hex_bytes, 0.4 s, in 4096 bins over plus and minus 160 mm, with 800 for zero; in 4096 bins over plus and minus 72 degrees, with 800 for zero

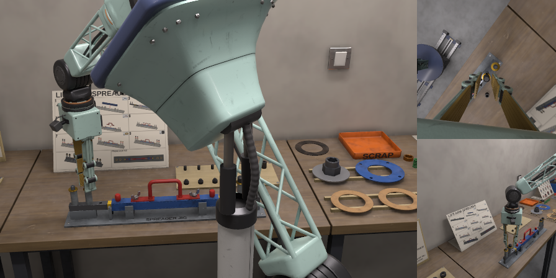R -368 740 1289, -1 100 0, -57 0 82, 33. Base. Camera 869, 0 42 91, 100 0 0

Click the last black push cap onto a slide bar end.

7128225FC80486287EC84800800800
